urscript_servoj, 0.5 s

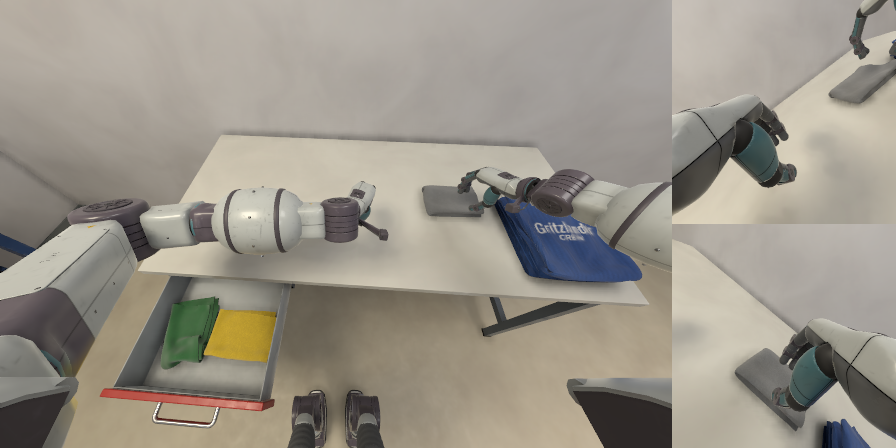R joints 65 81 -73 108 50 -21 34, 656 -444 926, 23 9 -97, 94 25 24, 46, tips 21 25 153, 30 91 154, 6 91 155. L joints 74 32 -89 121 6 -74 79, 601 -88 924, 28 -12 -95, -91 29 -31, 46, tips 21 -24 153, 30 -91 155, 6 -91 154. Torso joints 525. Base. Head 0 55. Camera 154 0 1489, 57 0 -82, 0 -100 0
servoj([1.1354, 1.4177, -1.2707, 1.8895, 0.8762, -0.3709, 0.5978]) # right
rq_move(157) # right
set_thumb([0.021, 0.025, 0.153]) # right
set_index([0.030, 0.091, 0.154]) # right
set_middle([0.006, 0.091, 0.155]) # right
servoj([1.2981, 0.5543, -1.5463, 2.1146, 0.1030, -1.2914, 1.3795]) # left
rq_move(156) # left
set_thumb([0.021, -0.024, 0.153]) # left
set_index([0.030, -0.091, 0.155]) # left
set_middle([0.006, -0.091, 0.154]) # left
set_torso([0.525])
set_base([0.000, 0.000, 0.0000])
set_head([0.0007, 0.9587])

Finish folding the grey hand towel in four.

servoj([1.1454, 1.4225, -1.2908, 1.8324, 0.9564, -0.3449, 0.5162]) # right
set_thumb([0.021, 0.024, 0.153]) # right
servoj([1.3249, 0.3327, -1.5362, 1.9131, 0.1663, -1.3247, 1.3577]) # left
set_base([0.000, 0.000, -0.0001])
